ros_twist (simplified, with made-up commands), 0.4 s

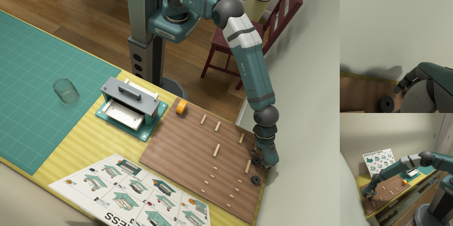R 682 -439 50, 0 0 -100, 80 -59 0, 27, tips 15 18 125, 15 76 126, 6 43 74. Base. Camera 385 -801 790, -14 44 -89, 88 46 9

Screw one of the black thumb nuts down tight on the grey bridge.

twist: {linear: {x: -0.001, y: 0.001, z: -0.038}, angular: {x: 0.00, y: 0.00, z: 0.00}}
gripper: {position: 0.027}
thumb: {thumb_x: 0.000, thumb_y: 0.000, thumb_z: 0.000}
index: {index_x: 0.000, index_y: 0.000, index_z: 0.000}
middle: {middle_x: 0.000, middle_y: 0.000, middle_z: 0.000}
cmd_vel: {linear: {x: 0.000, y: 0.000}, angular: {z: 0.000}}
